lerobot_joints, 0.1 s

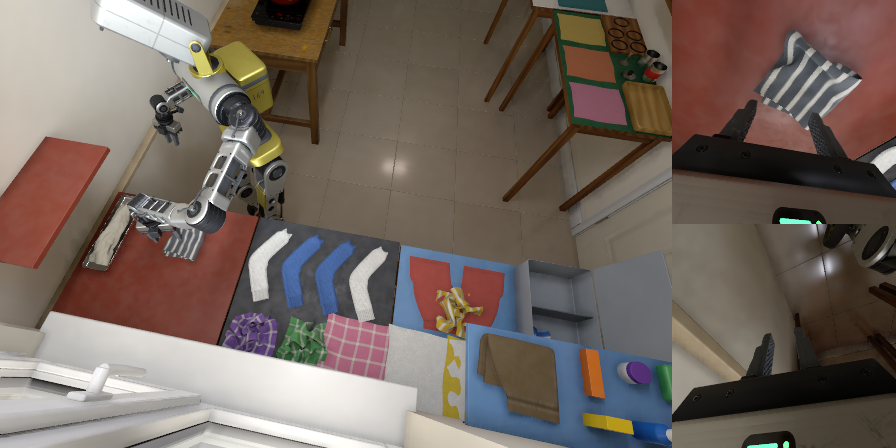R joints -37 22 13 120 26 -75 150, 223 -346 757, 18 0 -98, -49 87 -9, 29. L joints 79 35 -106 95 72 -70 -57, 455 161 865, 8 7 -99, -85 53 -3, 72. Torso joints 479. Base. Camera 296 912 1980, -29 -33 -90, -77 64 2
{"right_j1.pos": -37.1, "right_j2.pos": 22.3, "right_j3.pos": 13.2, "right_j4.pos": 120.1, "right_j5.pos": 25.8, "right_j6.pos": -75.4, "right_j7.pos": 150.3, "right_grip.pos": 27, "left_j1.pos": 79.1, "left_j2.pos": 34.9, "left_j3.pos": -105.9, "left_j4.pos": 94.7, "left_j5.pos": 72.0, "left_j6.pos": -70.4, "left_j7.pos": -56.6, "left_grip.pos": 66, "t1.pos": 479.3, "forward.pos": 0.0, "left.pos": 0.0, "turn_left.pos": 0.0}

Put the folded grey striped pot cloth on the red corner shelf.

{"right_j1.pos": -37.1, "right_j2.pos": 22.3, "right_j3.pos": 13.3, "right_j4.pos": 120.1, "right_j5.pos": 25.8, "right_j6.pos": -75.4, "right_j7.pos": 150.3, "right_grip.pos": 27, "left_j1.pos": 77.4, "left_j2.pos": 33.8, "left_j3.pos": -104.0, "left_j4.pos": 89.6, "left_j5.pos": 75.7, "left_j6.pos": -70.5, "left_j7.pos": -54.1, "left_grip.pos": 68, "t1.pos": 479.3, "forward.pos": 0.0, "left.pos": 0.0, "turn_left.pos": 0.0}
